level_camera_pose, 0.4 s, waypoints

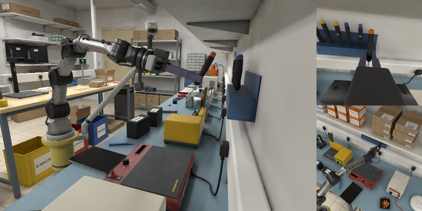R 106 42 495, 91 28 -32, -33 0 -94, 16. Camera 408, 1 24 97, 100 -2 0
R527511374591528468467500406016

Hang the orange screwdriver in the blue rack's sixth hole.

R540499369595498467467500405001
